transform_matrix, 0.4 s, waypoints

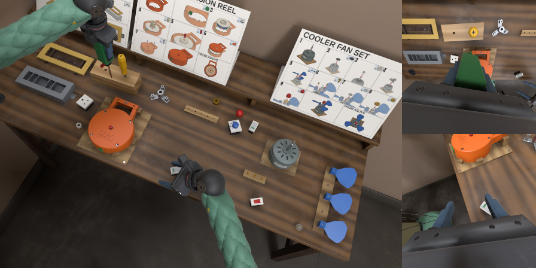R 670 -23 101, 7 72 -69, 99 -11 0, 72. L 904 336 297, 0 0 -100, -17 -98 0, 42. Base. Camera 350 -184 1201, 42 10 -90, 41 -91 9
right matrix: 0.078 0.994 0.074 0.670 0.686 -0.108 0.719 -0.023 0.723 -0.005 -0.691 0.101; gripper: 0.072
left matrix: 0.985 -0.175 -0.003 0.904 -0.175 -0.985 -0.001 0.336 -0.003 0.002 -1.000 0.297; gripper: 0.042
base: 0.000 0.000 0.000

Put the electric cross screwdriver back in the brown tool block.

right matrix: 0.077 0.994 0.075 0.670 0.686 -0.107 0.719 -0.023 0.723 -0.004 -0.691 0.101
left matrix: 0.996 0.084 -0.002 0.949 0.084 -0.996 -0.002 0.392 -0.003 0.002 -1.000 0.273; gripper: 0.032
